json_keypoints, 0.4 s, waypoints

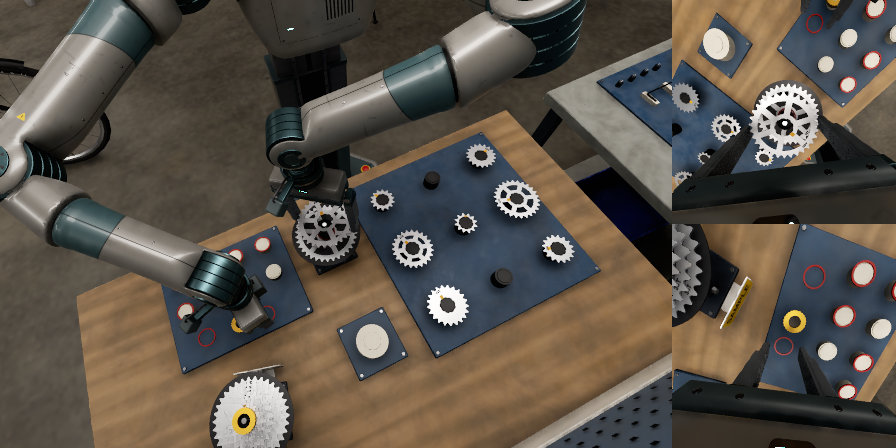R 586 -330 45, 0 1 -100, -97 -26 0, 53. L 475 -131 154, 5 9 -99, -59 -80 -10, 123. Base. Camera 797 -178 799, -42 9 -90, 33 94 -6
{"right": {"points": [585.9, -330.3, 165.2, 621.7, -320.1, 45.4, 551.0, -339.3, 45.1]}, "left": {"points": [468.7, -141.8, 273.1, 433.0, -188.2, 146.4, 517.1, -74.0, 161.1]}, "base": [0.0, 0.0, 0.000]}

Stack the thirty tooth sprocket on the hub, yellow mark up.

{"right": {"points": [586.0, -329.2, 165.5, 621.9, -319.1, 45.7, 551.2, -338.3, 45.3]}, "left": {"points": [469.4, -146.3, 267.1, 438.7, -189.7, 140.7, 515.3, -82.3, 154.8]}, "base": [0.0, -0.1, 0.000]}
